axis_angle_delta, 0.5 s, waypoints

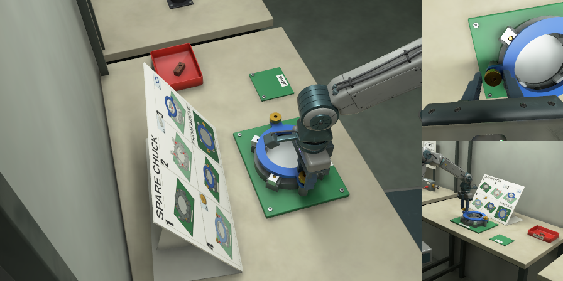R 574 159 82, 0 1 -100, 13 -99 -1, 39. Base. Camera 781 741 938, 0 -64 -77, -100 8 -6

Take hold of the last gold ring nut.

position: 0.0 0.0 0.0; rotation: 0.01 0.00 1.00 17.1; gripper: 3.8
base: 0.0 0.0 0.0
